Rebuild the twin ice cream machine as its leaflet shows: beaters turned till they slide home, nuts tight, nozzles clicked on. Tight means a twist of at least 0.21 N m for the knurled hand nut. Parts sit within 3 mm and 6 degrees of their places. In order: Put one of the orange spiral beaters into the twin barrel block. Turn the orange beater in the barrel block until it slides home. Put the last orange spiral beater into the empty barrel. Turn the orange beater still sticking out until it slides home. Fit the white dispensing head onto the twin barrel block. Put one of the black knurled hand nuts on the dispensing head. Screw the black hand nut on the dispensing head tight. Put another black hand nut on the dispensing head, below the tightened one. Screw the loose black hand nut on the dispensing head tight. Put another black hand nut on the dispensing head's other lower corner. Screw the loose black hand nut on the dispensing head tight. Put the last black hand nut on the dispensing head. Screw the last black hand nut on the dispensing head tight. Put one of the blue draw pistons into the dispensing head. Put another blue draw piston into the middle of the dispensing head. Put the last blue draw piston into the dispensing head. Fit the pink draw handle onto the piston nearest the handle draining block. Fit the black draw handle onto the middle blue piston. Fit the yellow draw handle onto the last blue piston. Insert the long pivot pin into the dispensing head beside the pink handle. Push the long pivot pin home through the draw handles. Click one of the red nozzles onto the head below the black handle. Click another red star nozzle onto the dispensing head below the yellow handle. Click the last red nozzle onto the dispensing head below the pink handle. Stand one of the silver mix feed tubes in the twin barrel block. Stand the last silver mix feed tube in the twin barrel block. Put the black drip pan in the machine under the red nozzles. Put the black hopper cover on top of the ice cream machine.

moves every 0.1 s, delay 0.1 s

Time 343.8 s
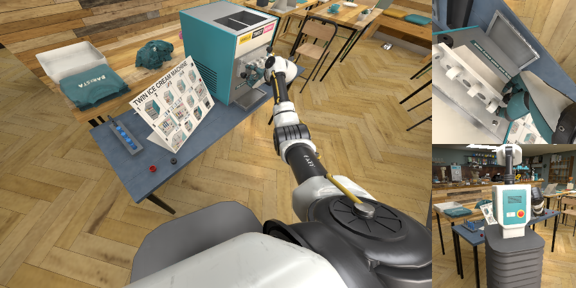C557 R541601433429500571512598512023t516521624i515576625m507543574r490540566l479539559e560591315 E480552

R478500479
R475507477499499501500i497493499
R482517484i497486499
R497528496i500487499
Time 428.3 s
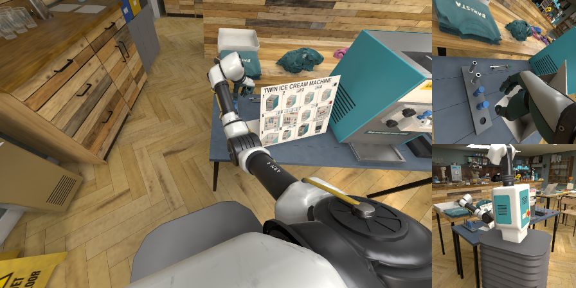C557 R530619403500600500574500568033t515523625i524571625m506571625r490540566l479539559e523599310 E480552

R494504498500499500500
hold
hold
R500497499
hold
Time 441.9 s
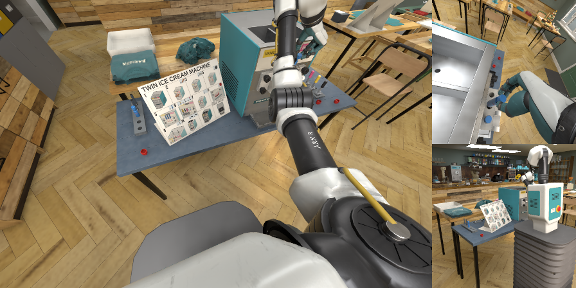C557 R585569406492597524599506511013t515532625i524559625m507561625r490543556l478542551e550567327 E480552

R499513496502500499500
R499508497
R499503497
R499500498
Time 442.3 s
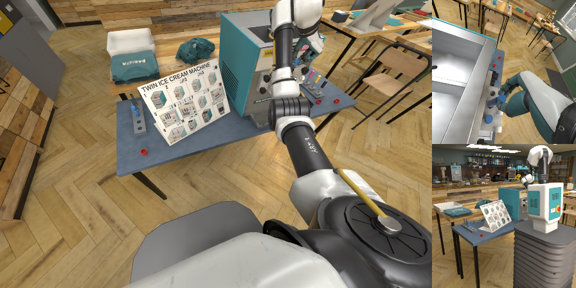C557 R585574406492596525599505511013t515532625i524559625m507561625r490543556l478542551e552573325 E480552

hold
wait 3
R499499498
R499501498
R499503498
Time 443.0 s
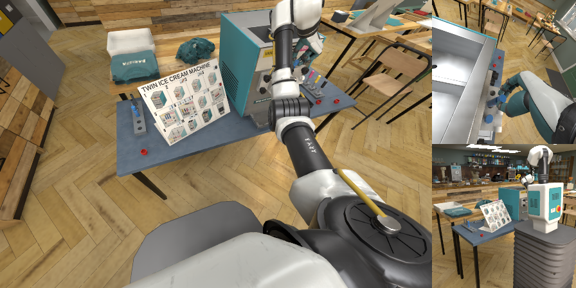C557 R585574405492596525599505511013t515532625i524559625m507561625r490543556l478542551e552573325 E480552

R500503497
R501502495
R501501495499500500500
R500500498497500499500t501514496m499491496
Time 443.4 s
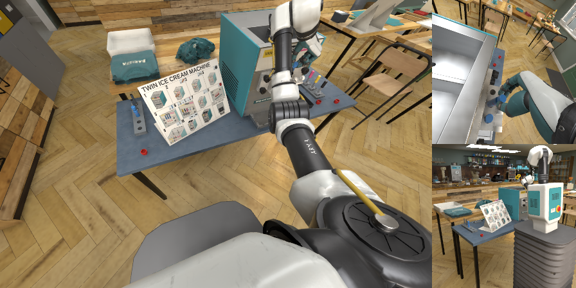C557 R585576405492596525599505511013t515532625i524559625m507561625r490543556l478542551e553575325 E480552

R498499501495501498500
R497498503494500497500
R497499504493500497500
R497499505493500497500
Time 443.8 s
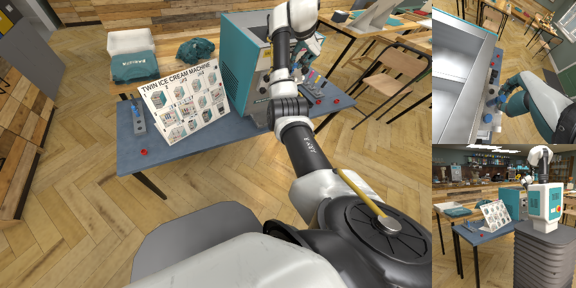C557 R585577405495598518599503510012t515532625i524559625m506560625r490543556l478542551e549570327 E480552

R497499505494500497500
R497500504495500498500
R498500504495500498500
R497501504495500498500
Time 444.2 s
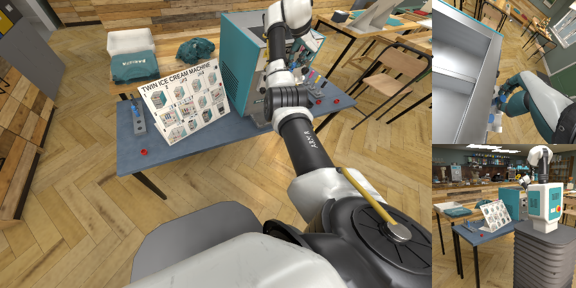C557 R584578408498600510599501510012t515532625i524559625m506560625r490543556l478542551e546562329 E480552

R497501503495500498500
R497502501496500498500
R498502500
R499504499
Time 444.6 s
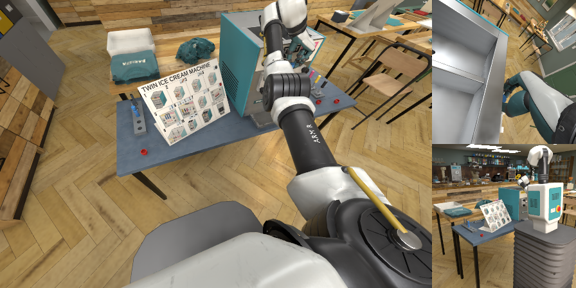C557 R583579409501600503599499510012t515532625i524559625m506560625r490543556l478542551e543556329 E480552

R500504498
R500504497
R499504497
R499504498
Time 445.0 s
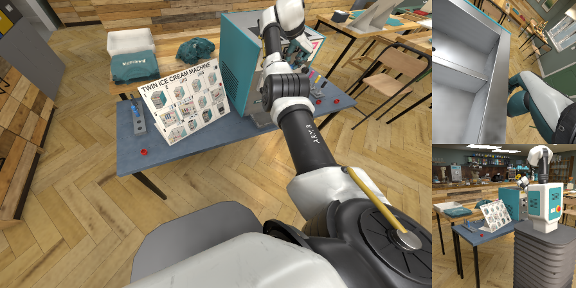C557 R583581409501600503599499510012t515532625i524559625m506560625r490543556l478542551e544558329 E480552

R499504498
R499504498
R499504498t500514496i500494498m500492497
R499503498
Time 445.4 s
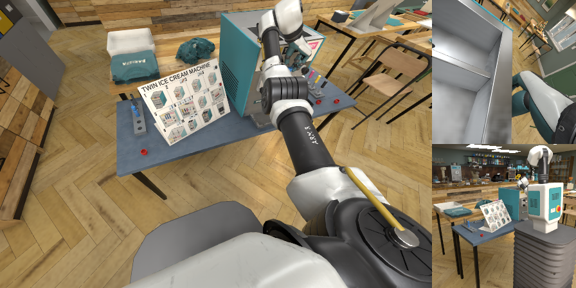C557 R583584409501600503599499510012t515532625i524559625m506560625r490543556l478542551e544560329 E480552

R499504497
R499504497
R500504498
R500503498
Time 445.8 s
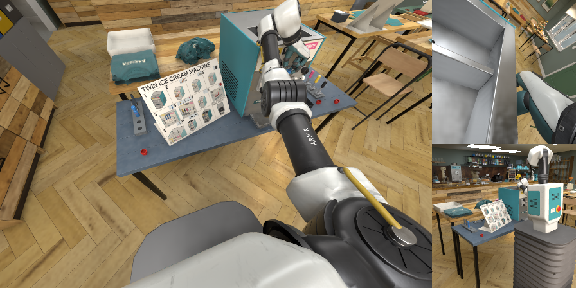C557 R583586409501600503599499510012t515532625i525558625m506561625r490543556l478542551e544562329 E480552

R500504498
R499504498
R499503498
R499502497
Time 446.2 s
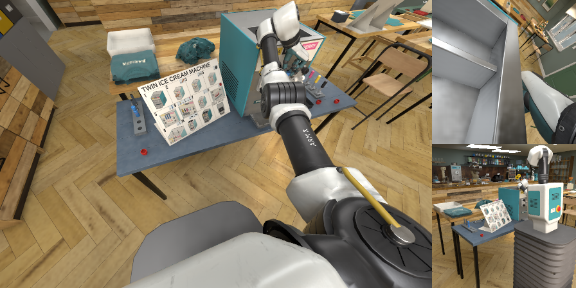C557 R583588410501600503599499510012t515532625i525558625m506561625r490543556l478542551e544563329 E480552

hold
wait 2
R499503498t500507498i499498499m500496498
Rt500501500i500500501m500499500
R499502498t500498500i500502500m500502500
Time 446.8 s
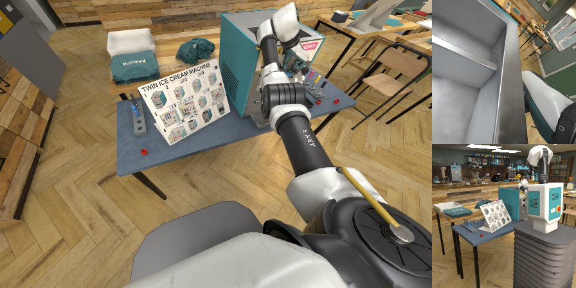C557 R583589410501600503599499510013t515532625i525559625m506561625r490543556l478542551e544563329 E480552

Rt500496500i500504500m500504500
R499499498t500491500i501511500m500510500r500499502l500499501
R499496498i500511500m500510500r500497503l501497503
R499491497t500495500i499507500m500505500r500498506l501498505
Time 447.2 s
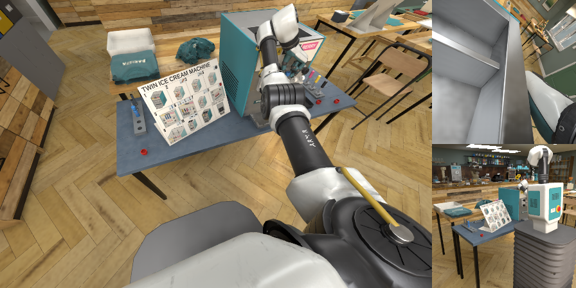C557 R583590409501600503599499510027t515525625i525567626m506568625r490542557l478541552e544564328 E480552

R499486497t500499500r500499504l500499503
R499477497500499500500i499500500r500500503l500500502
R499470497500497500500r500500502l500501503
R499462497500490500500r500500502
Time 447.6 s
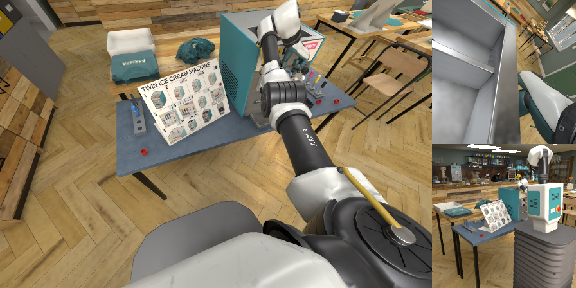C557 R583584409501600503599499511033t515523625i524571625m506571625r490540562l478539556e544560329 E480552

R500456498499483500500r500500502
R500454498499477500500r500500502l500500501
R500454498499474500500r500500502
R499455498499473500500
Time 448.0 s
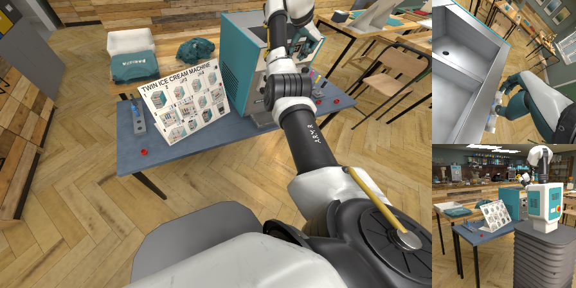C557 R583567409500600502594499535033t515523625i524571625m506571625r490540565l478540558e546556329 E480552

R499456498499474500500r500500501l501499501
R499462498500478500500
R499472498500484500500
R499484498500492500500
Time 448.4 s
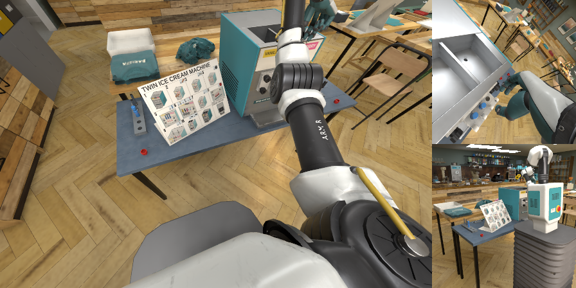C557 R583552409500600501577500564033t515523625i524571625m506571625r490540566l479539559e548549330 E480552

R499493498500497500500
hold
hold
hold
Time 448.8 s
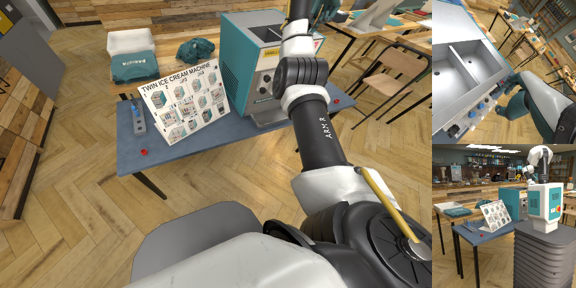C557 R583549409500600500574500567033t515523625i524571625m506571625r490540566l479539560e548548330 E480552

B504506507
B510517519
B516528532
B522538543
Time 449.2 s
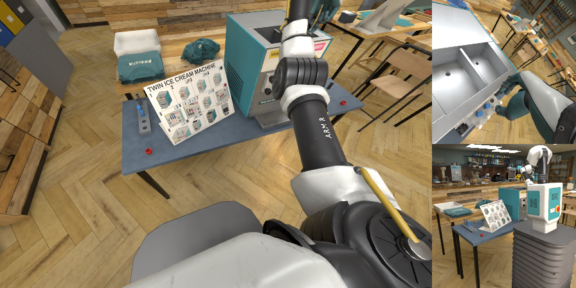C557 R582550409499600501574500567033t515523625i524571625m506571625r490540566l479539560e545548330 E480552

B526547552
B529553558
B530555561
B530555561
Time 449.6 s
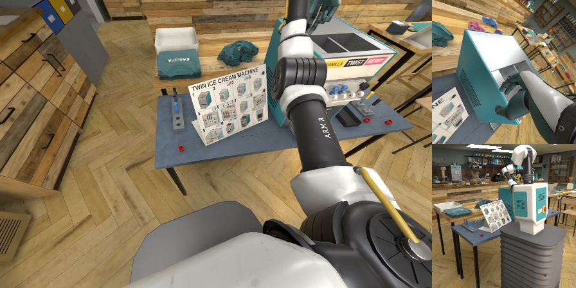C557 R582549409500600500574500567033t515523625i524571625m506571625r490540566l479539560e547548329 E480552

B528551557
B524544550
B519535539
B514525528
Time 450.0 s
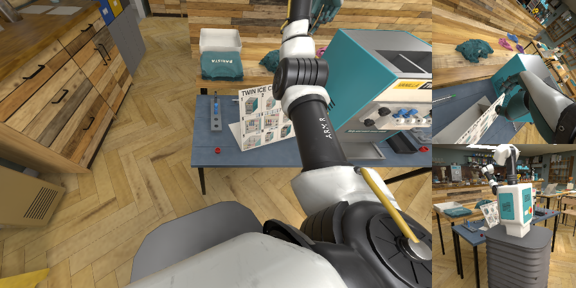C557 R584549408500600500574500567033t515523625i524571625m506571625r490540566l479539560e550548329 E480552

B507512515
R503499498500500500500
hold
hold
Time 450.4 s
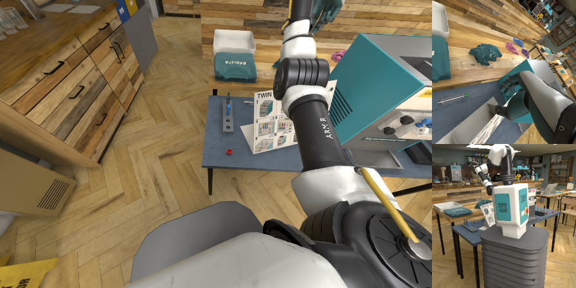C557 R584549409500600500574500567033t515523625i524571625m506571625r490540566l479539560e549548330 E480552

hold
hold
hold
hold
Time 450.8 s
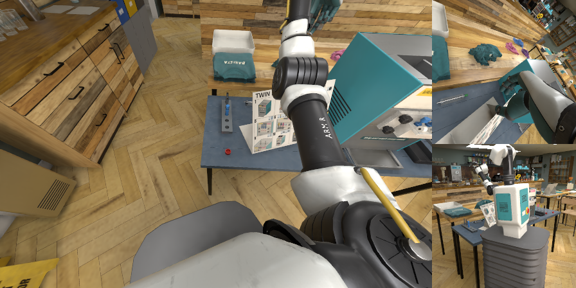C557 R583549409500600500574500567033t515523625i524571625m506571625r490540566l479539560e548548330 E480552

hold
R491508498
R479519498
R465534498
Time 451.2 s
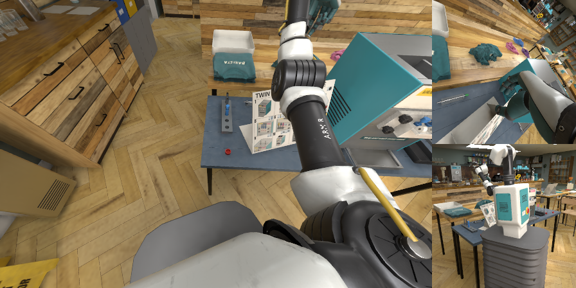C557 R579553409500600500574500567033t515523625i524571625m506571625r490540566l479539560e546552330 E480552

R457543497
R453549496
R454549496500499500500
R453549496
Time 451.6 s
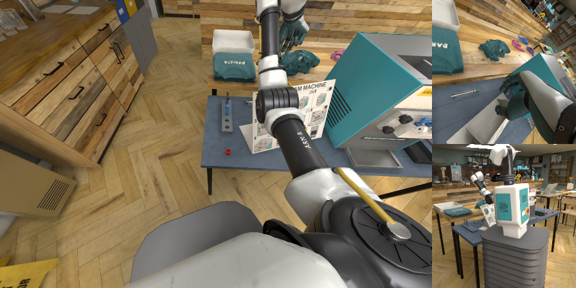C557 R562572408500600501574499568033t515523625i524571625m506571625r490540566l479539560e539571327 E480552

R452550497
R452549497
R453549497
R453549497
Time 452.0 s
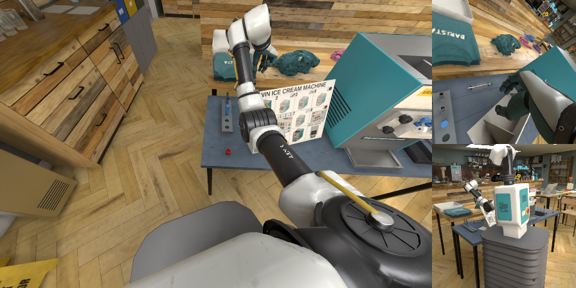C557 R544592408500600500573499568033t515523625i524571625m506571625r490540566l479539560e529584321 E480552

R453549497
R453549497500499501500
R455547497
R463539497
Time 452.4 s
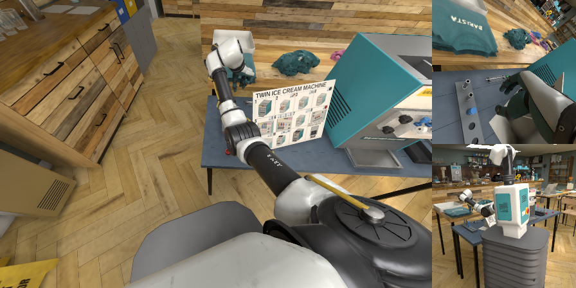C557 R525612407500600500573500568033t515523625i524571625m506571625r490540566l479539560e519591315 E480552

R472528497
R485514498
R494505498
R500499499500500500500
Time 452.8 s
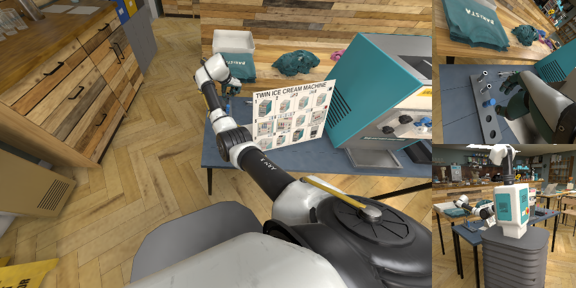C557 R518621407500600500573500568033t515523625i524571625m506571625r490540566l479539560e515592312 E480552

hold
hold
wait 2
R500503498
R501509499
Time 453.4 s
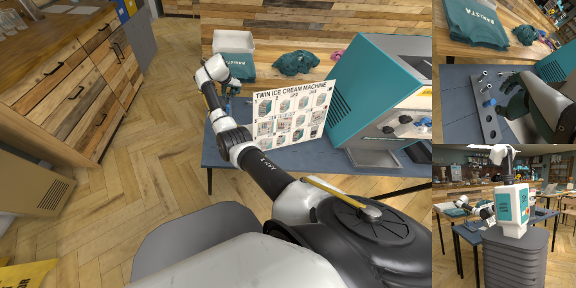C557 R518621407500600500573500569033t515523625i524571625m506571625r490540566l479539560e515592313 E480552

R502518499
R503521500
R502521499
R501518499
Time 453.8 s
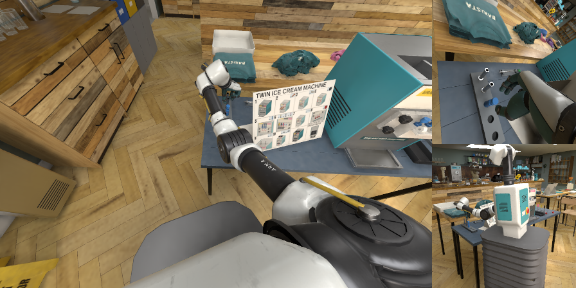C557 R519628407500600500573500568033t515523625i524571625m506571625r490540566l479539560e516595311 E480552

R500515498
R500513498
R500509499
R500506499500500499500
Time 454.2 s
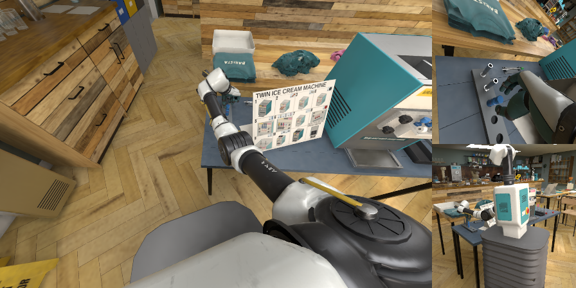C557 R519635407500600500573500569033t515523625i524571625m506571625r490540566l479539560e517596311 E480552

R500502499
hold
hold
Rt500507499i500495500m500496500
hold
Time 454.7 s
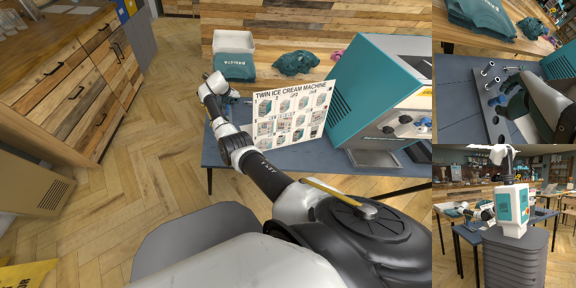C557 R519637407500600500573500568032t515523625i524570625m506571625r490540566l479539560e517596311 E480552

Rt500506500i500495500m500496500
Rt500504500i500495500m500496500
Rt500503500i500495500m500496500
Rt500504500i500494500m500496500
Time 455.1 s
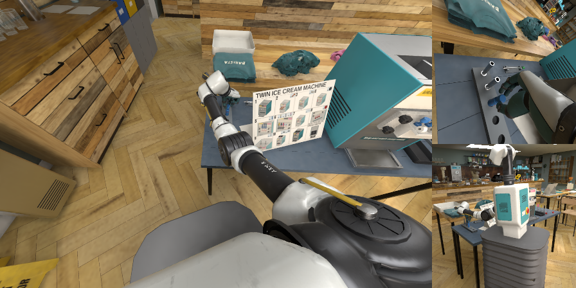C557 R519637407500600500573500568019t515530624i524563626m506565625r490540566l479539560e517596311 E480552

Rt500504500i500494500m500495500
Rt500499500i500499500
Rm500498500
Rt501508498i499496498m500499499
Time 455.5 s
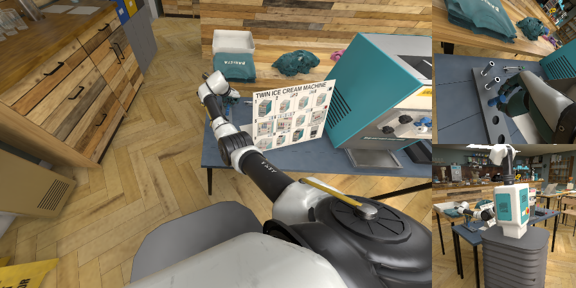C557 R519637407500600500573500568015t515530625i524560626m506561625r490540566l479539560e517596311 E480552

Rt501514496i499493498m500497498r500500497l500500498
Rl501500497
Rt501511497r500500497
Ri498493498m500496498r500500497l501501497
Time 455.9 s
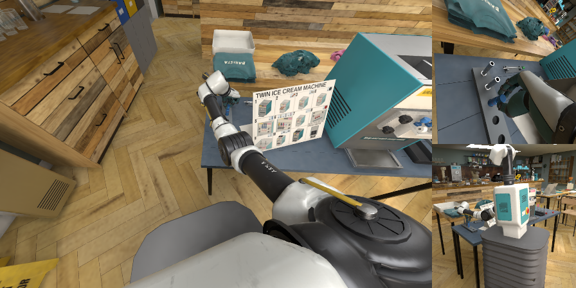C557 R519637407500600500573500568013t514533624i524560626m506561625r490540563l479539557e517596311 E480552

Rr500500497
Rr500500497l500500498
Rt502511497r500500497l500500498
hold
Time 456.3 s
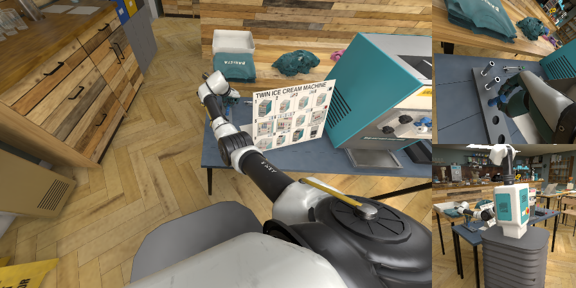C557 R519637407500600500573500568013t514532624i524560626m506561625r490540560l479540554e517596311 E480552

R499495498t502512497r500501498l500501498
R499491498i499492498m500495499r500501498l500501498
R500484499
R501477499m499495498r499501499l500501499
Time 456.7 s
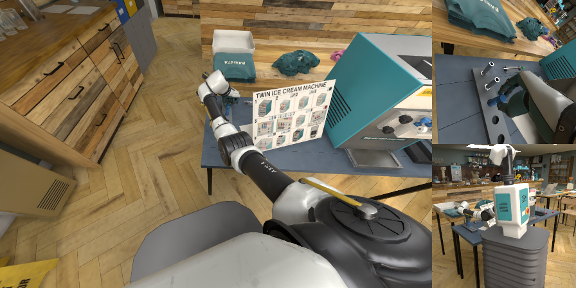C557 R519635407500600500573500569013t514533624i524559626m507561625r491541557l479541552e517596311 E480552

R510468497501502501500t502513496i498492497
R524463494502505501500r499501499
R538459492502508502500m500495498r500502499
R545457491503510502500t503514496
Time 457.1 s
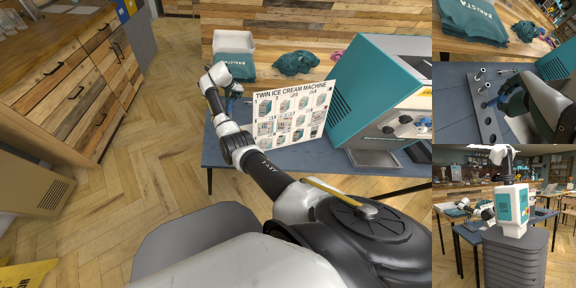C557 R526623406499600502576500565012t514532624i524559626m506561625r490542556l478541551e521596312 E480552

R547457491503510502500t503515496i498491497
R548457490503510502500
R547457491502510502500
R547457491502510502500t502515495
